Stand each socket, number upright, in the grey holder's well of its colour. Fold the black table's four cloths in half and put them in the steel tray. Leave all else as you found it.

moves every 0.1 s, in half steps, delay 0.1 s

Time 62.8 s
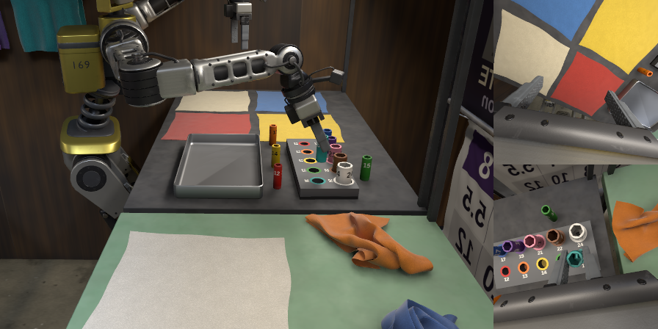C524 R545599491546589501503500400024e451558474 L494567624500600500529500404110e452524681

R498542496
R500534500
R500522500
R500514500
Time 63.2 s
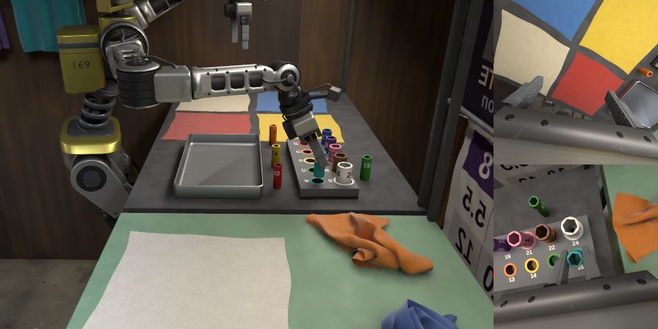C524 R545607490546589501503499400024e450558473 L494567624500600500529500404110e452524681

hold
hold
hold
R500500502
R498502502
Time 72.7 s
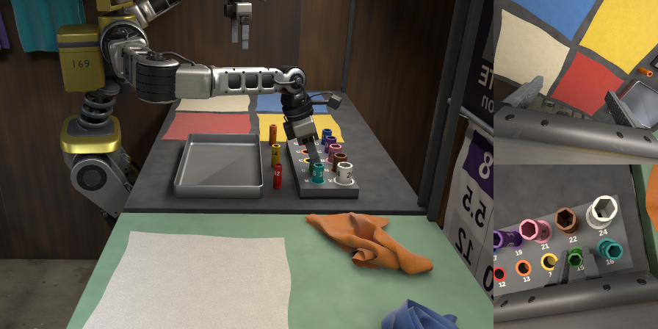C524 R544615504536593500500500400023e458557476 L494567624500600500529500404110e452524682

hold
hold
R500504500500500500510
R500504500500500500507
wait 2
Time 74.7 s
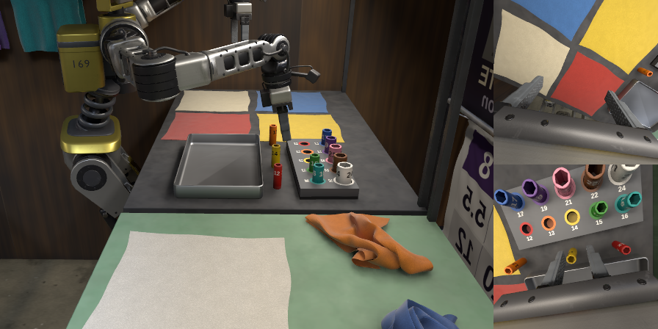C524 R524603520517598500503500400038e457556476 L494567624500600500529500404110e452524682

R483542515500500506500
R494546504
R498542500
R500534500
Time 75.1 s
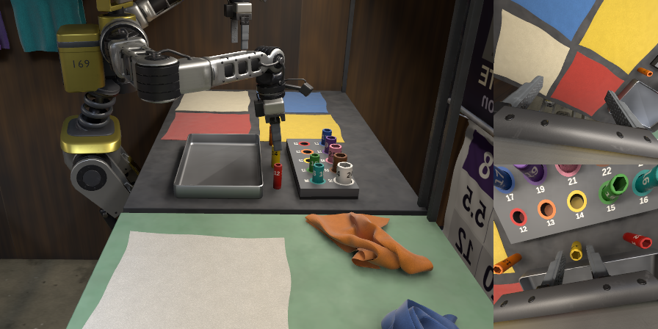C524 R521612523514599500503500400038e458557476 L494567624500600500529500404110e452524682

R500524500
R500514500
R502506500
hold
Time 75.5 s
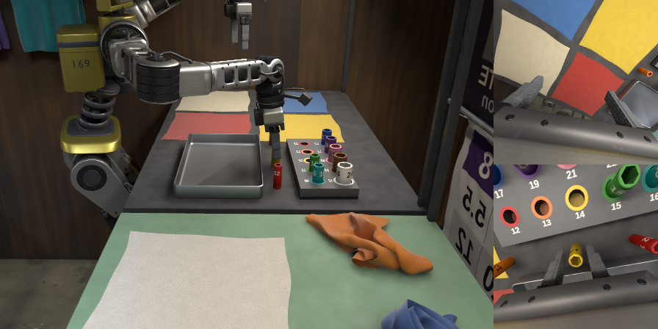C524 R521617523514599500503500400038e458557476 L494567624500600500529500404110e452524682

hold
hold
R500500500500500500462
hold
hold
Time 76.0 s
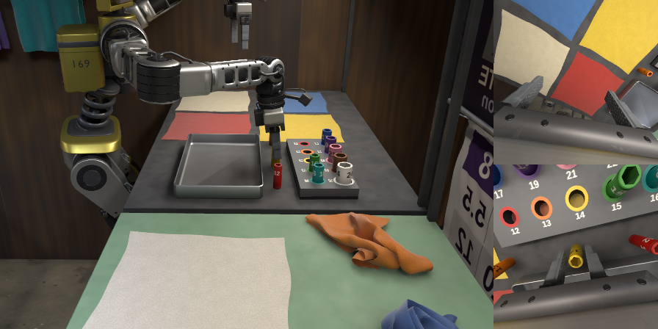C524 R521617523514599500503500400021e458557476 L494567624500600500529500404110e452524682

hold
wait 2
R500488500
R500474500
R500458500
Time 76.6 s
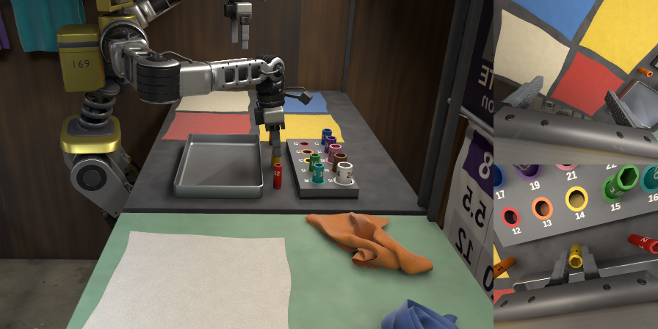C524 R521615523514599500503500400021e458557476 L494567624500600500529500404110e452524682

R504450500
R526456495
R550470490500498500500
R563486487
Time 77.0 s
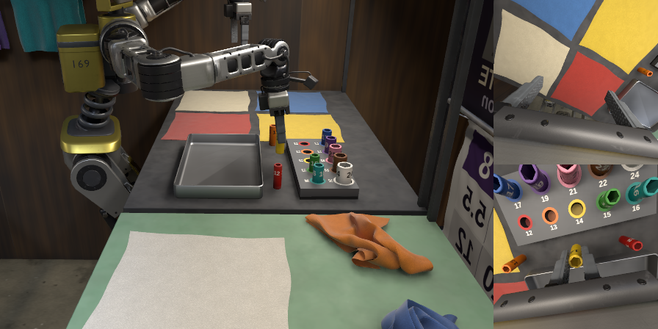C524 R525606522514599500503500400021e460556477 L494567624500600500529500404110e452524682

R567496487500498500500
R561502487
R552504489500498498500
R534508492
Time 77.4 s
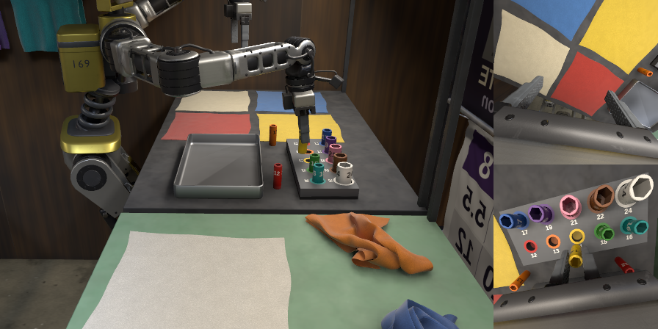C524 R539605519513599501504500400021e468555482 L494567624500600500529500404110e452524682

R518514495
R508516498
R502512500
hold
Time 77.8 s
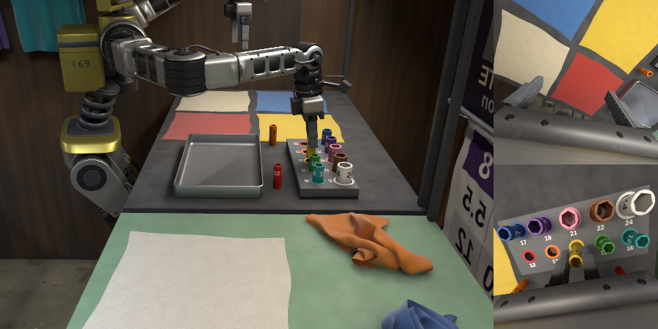C524 R543608518514599501505500400021e471556484 L494567624500600500529500404110e452524682

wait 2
R500500500
R500502498
R500504498
R500506500
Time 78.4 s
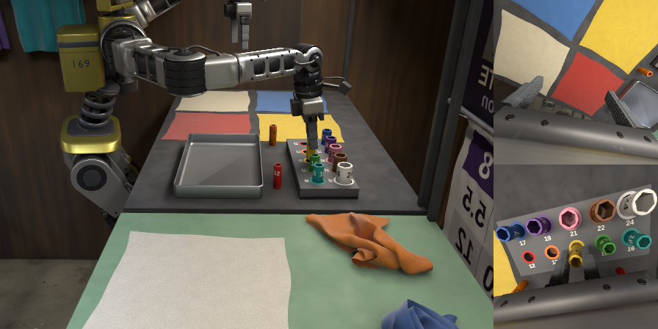C524 R543609518514599501505500400021e471556484 L494567624500600500529500404110e452524682

R500508500
R500508500
R500508500
R500508500
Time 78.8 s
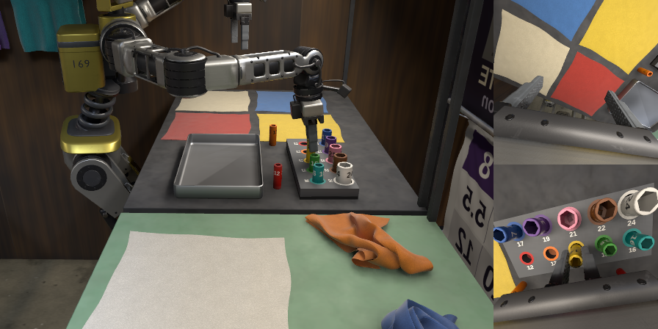C524 R543610518514599501505500400021e471556484 L494567624500600500529500404110e452524682

R500510500
R500510500
R500510500
R498508500
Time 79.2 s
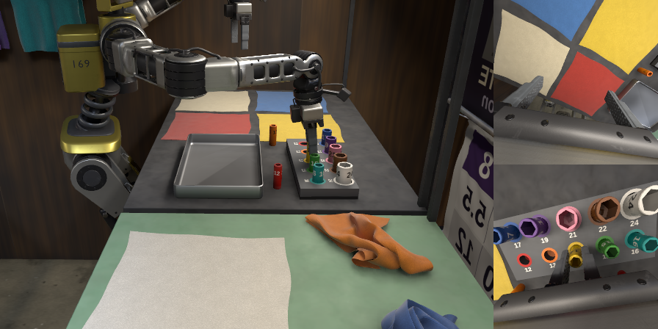C524 R543613518514599501505500400021e471557484 L494567624500600500529500404110e452524682

R500508500
R500506500
R500506502
R500504500
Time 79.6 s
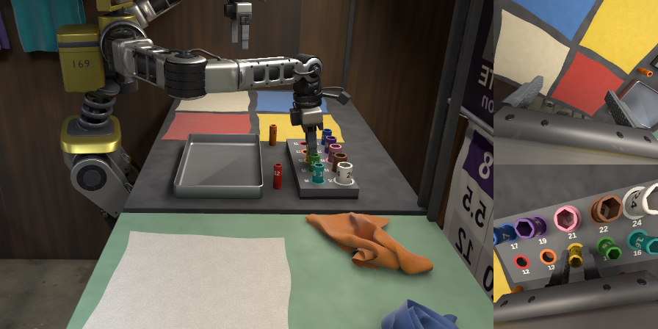C524 R543615518514599501505500400021e471557484 L494567624500600500529500404110e452524682

R500504500
hold
R500500500
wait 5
R500500500500500500510
R500500500500500500507
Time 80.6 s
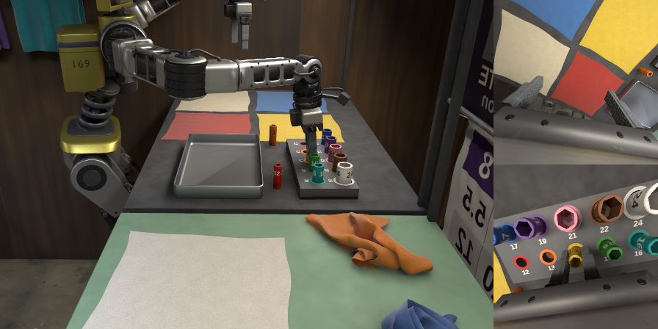C524 R543615518514599501505500400021e471557484 L494567624500600500529500404110e452524682

hold
hold
hold
hold
R500488500
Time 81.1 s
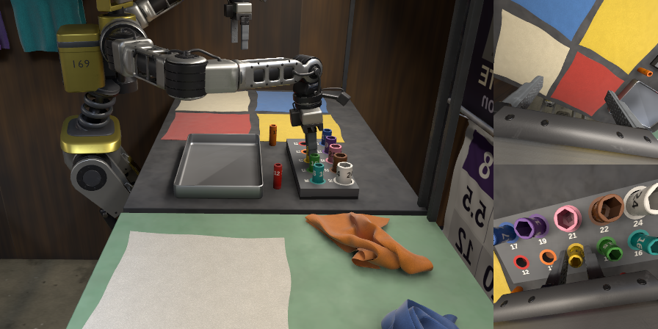C524 R543615518514599501505500400028e471557484 L494567624500600500529500404110e452524682

R500472500
R500456500
R496448496500500500503
R481456479
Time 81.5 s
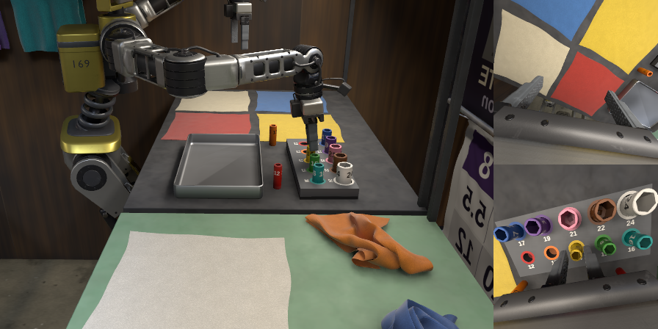C524 R542608518514599501505500400028e471556484 L494567624500600500529500404110e452524682

R464470460500502500505
R449484444
R443494437
R439500433500502502500
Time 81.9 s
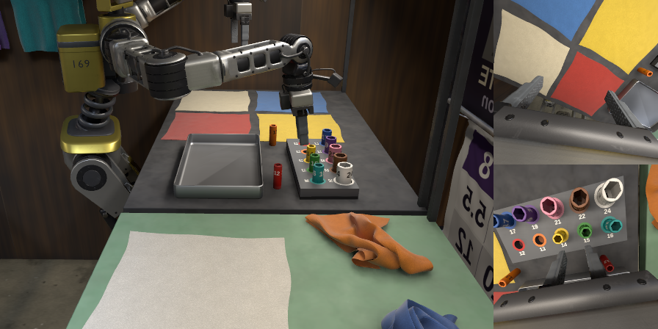C524 R534602508514599501504500400033e463556479 L494567624500600500529500404110e452524682

R441504435500502502503
R451514448500502500500
R466528464
R483544481
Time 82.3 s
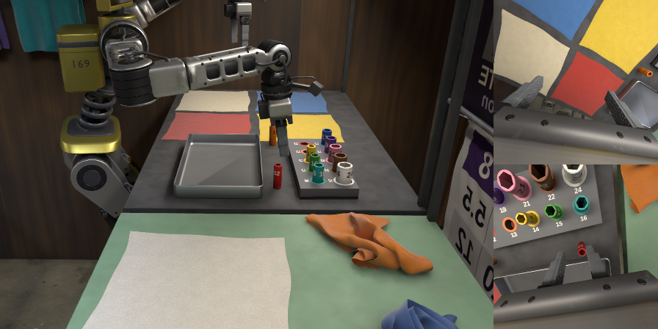C524 R522604496514599501503500400036e448557472 L494567624500600500529500404110e452524682

R496552494
R500546500
R500536500
R500526500
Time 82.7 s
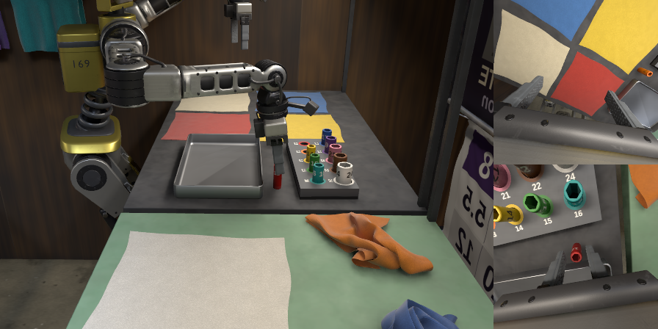C524 R521614494514599501503500400036e444558471 L494567624500600500529500404110e452524682

R500516500
hold
hold
hold
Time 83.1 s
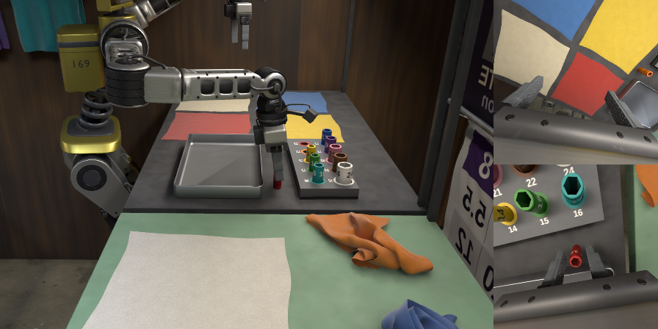C524 R521617494514599501503500400036e445558471 L494567624500600500529500404110e452524682

R500500500500500500464
hold
hold
hold
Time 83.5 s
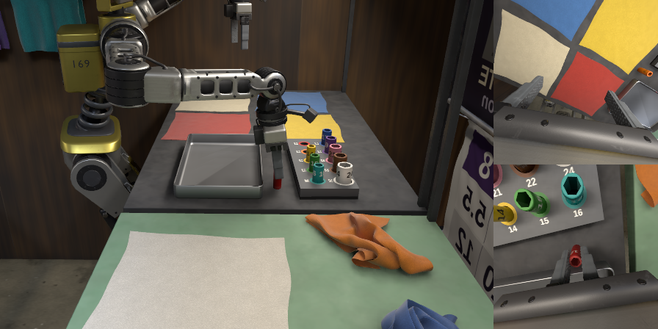C524 R521617494514599501503500400019e445558471 L494567624500600500529500404110e452524682

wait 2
R500488500
R500474500
R500458500
R500444502
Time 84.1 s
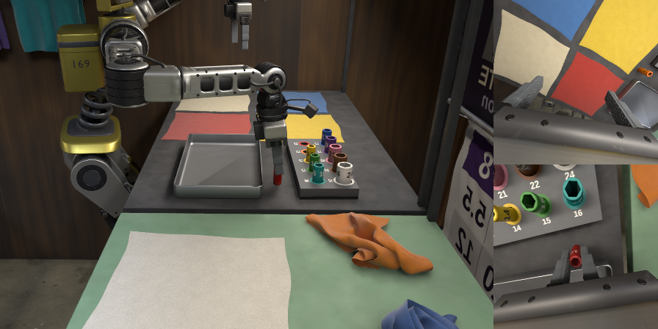C524 R521613494514599501503500400019e444558471 L494567624500600500529500404110e452524682

R502432504
R505432512
R516454535
R525480561
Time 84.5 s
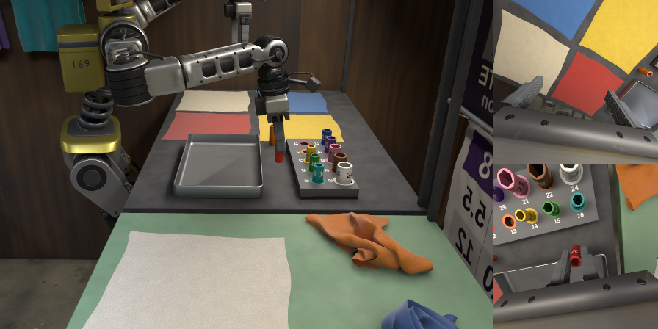C524 R521599496514599501502500400019e446557472 L494567624500600500529500404110e452524682

R532494575
R532500579
R532500581500502500500e559488527 Le500500500
R532500579
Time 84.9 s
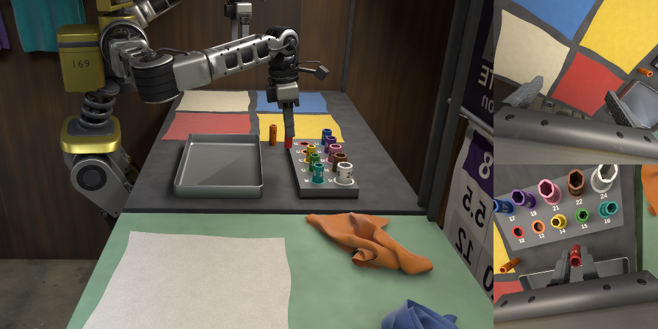C524 R528598513514599500502500400019e457556476 L494567624500600500529500404110e452524682

R532498579
R532502579
R532500579
R532500579
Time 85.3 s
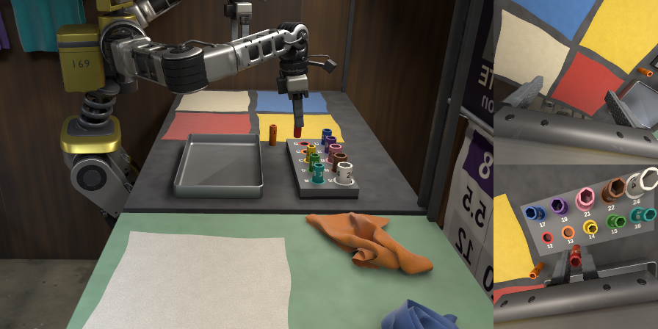C524 R535598530514599500502500400019e471554484 L494567624500600500529500404110e452524682

R530502573
R525508561
R516522537
R507536516
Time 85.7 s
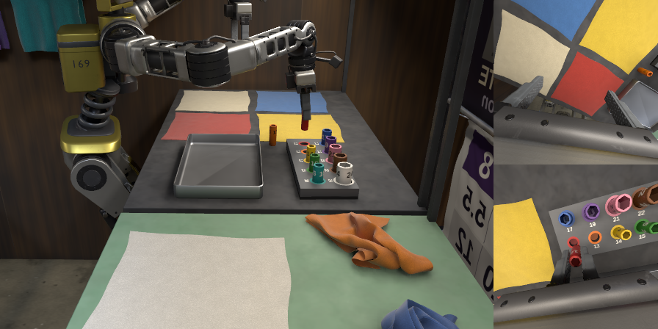C524 R541600545514599500502500400019e482553494 L494567624500600500529500404110e452524682

R500538504
R500532502
R500522500
R500514500
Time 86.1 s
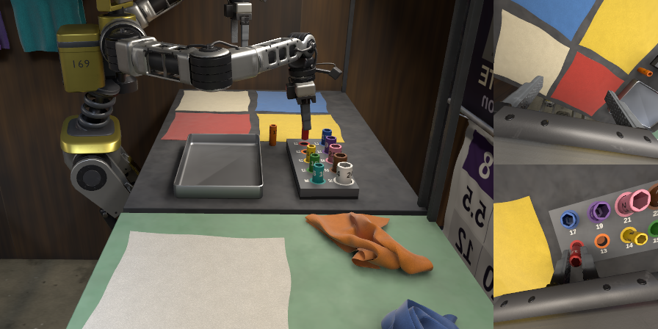C524 R542607546514599500502500400019e483556496 L494567624500600500529500404110e452524682

R500508500
R500502500
hold
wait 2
R498502498
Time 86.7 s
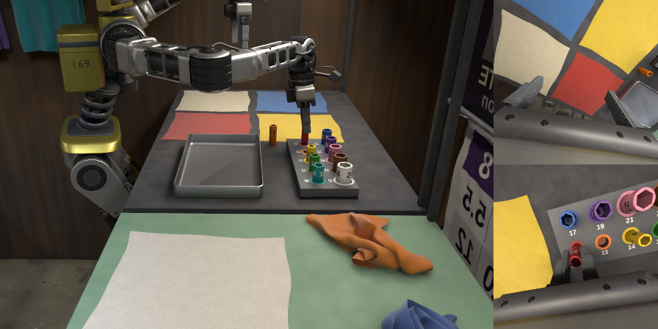C524 R542609546514599500502500400019e483557496 L494567624500600500529500404110e452524682

R498504498
R498506500
R500506500
R500508500
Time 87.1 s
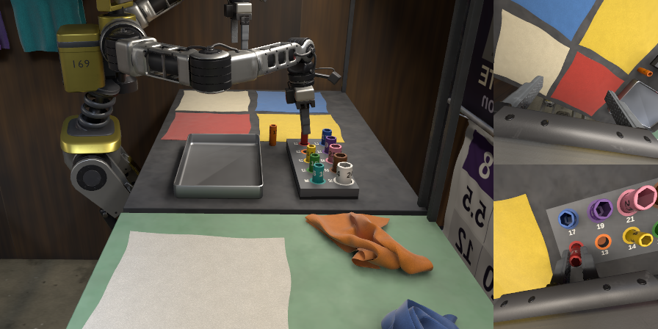C524 R541610546514599500502500400019e482557495 L494567624500600500529500404110e452524682

R500510500e500496502
R500510500
R500508500
R500510500
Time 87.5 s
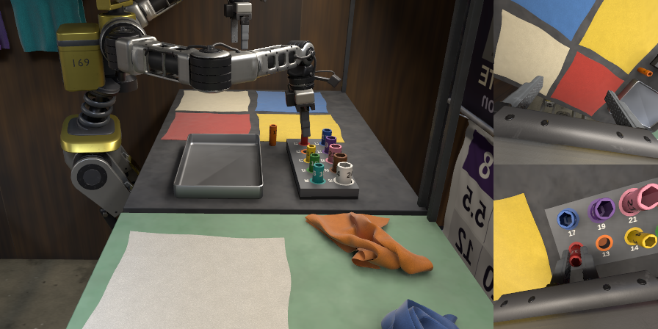C524 R541612546514599500502500400019e482557495 L494567624500600500529500404110e453523682

R500510500
R500510500
R500508500
R500506500
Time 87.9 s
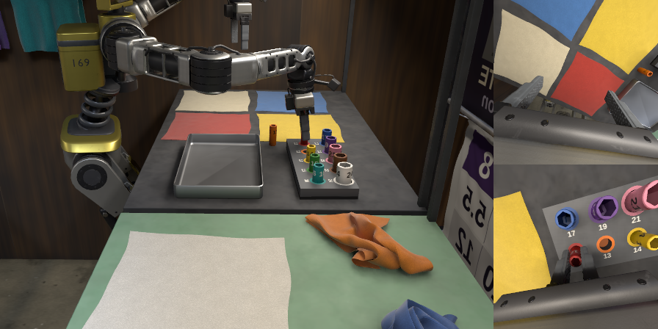C524 R541614546514599500502500400019e482557495 L494567624500600500529500404110e453523682

R500504500
R500504500
hold
hold
R500502500500502500510
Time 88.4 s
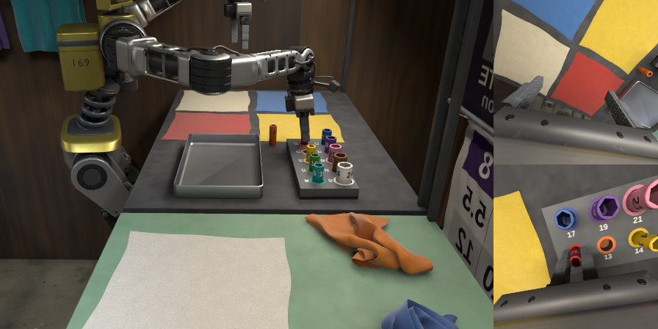C524 R541615546514599500502500400019e482558495 L494567624500600500529500404110e453523682

R500502500500502500507
hold
hold
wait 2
R500488500
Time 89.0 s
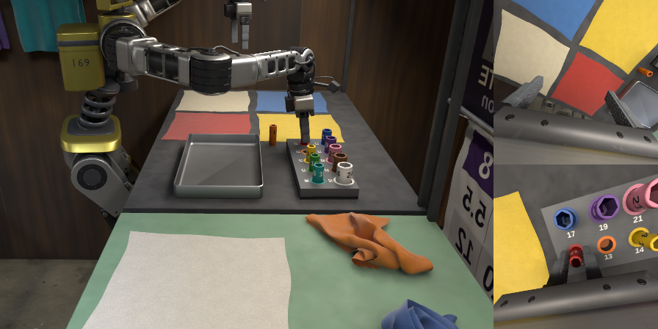C524 R541615546514599500501500400026e482558495 L494567624500600500529500404110e453523682

R500476500
R500462500
R498452502500500500503
R486454509
